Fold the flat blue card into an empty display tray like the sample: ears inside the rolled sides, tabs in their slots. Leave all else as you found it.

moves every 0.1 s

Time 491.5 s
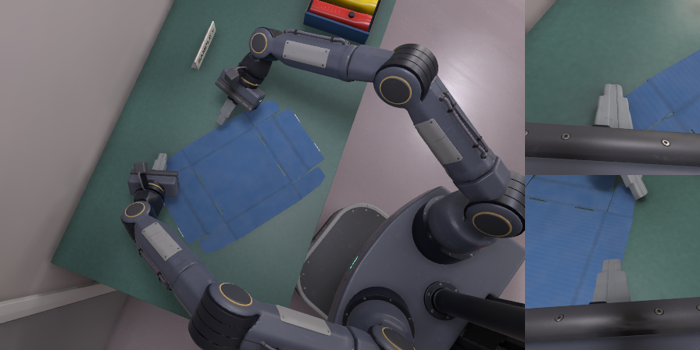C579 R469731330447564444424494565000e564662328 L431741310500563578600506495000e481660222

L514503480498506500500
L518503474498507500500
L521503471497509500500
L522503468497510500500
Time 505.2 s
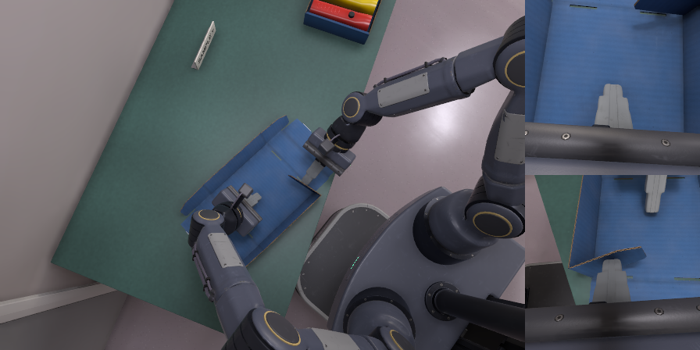C579 R522732290454571446424500565000e596628320 L493741283542581540568500427000e497635216

R492505473
R498507475
R501507480
R502506487
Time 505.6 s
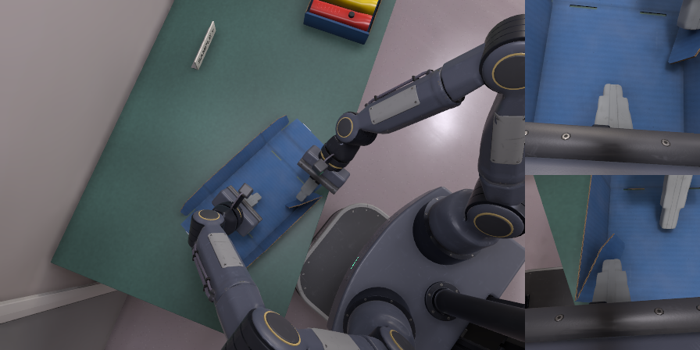C579 R519734280454570446424500565000e592630321 L493741283542581540568500427000e497635216

R502504493
hold
hold
hold
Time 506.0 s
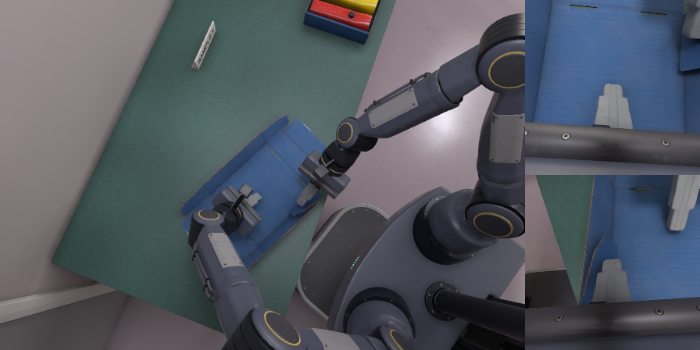C579 R520735278453570446424500565000e592631322 L493741283542581540568500427000e497635216

R500491500500501500500
R499481502500502500500
R496471506500503500500
R493470513500503500500
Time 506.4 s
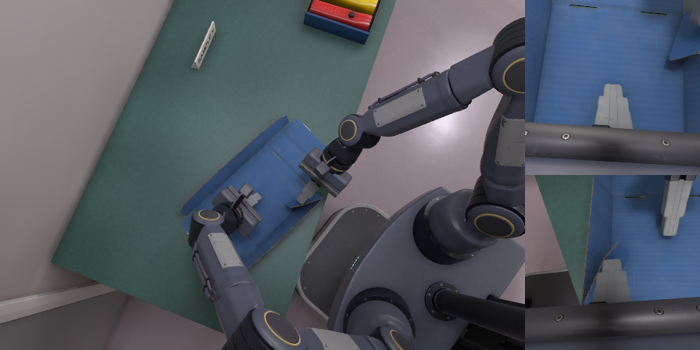C579 R519729280452570447426500567000e595626317 L493741283542581540568500427000e497635216

R488477527500503500500
R485488540500503500500
R482495549500504500500
R482499549500504500500
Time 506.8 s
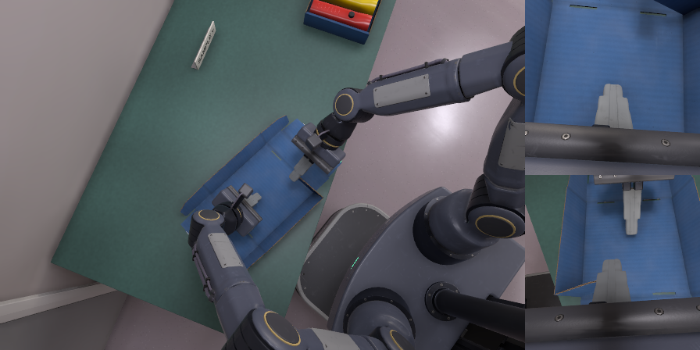C579 R513723294450570450429500571000e597625316 L493741283542581540568500427000e497635216

R482500548500504500500
R482500549500504500500
R482500549500504500500
R482500548500504500500
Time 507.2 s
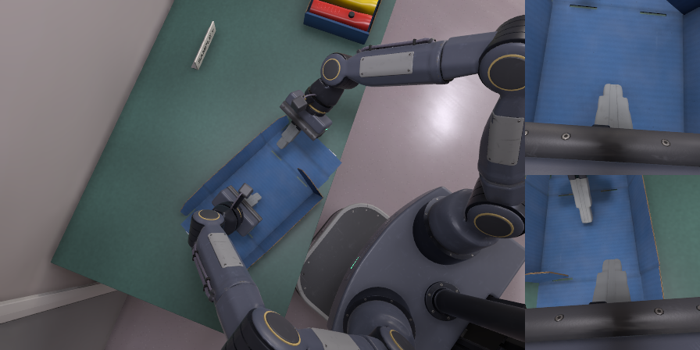C579 R506723314448570452433500574000e592630320 L493741283542581540568500427000e497635216

R482501548500504500500
R484504546501504501500
R490516534501503501500
R497527519500503500500
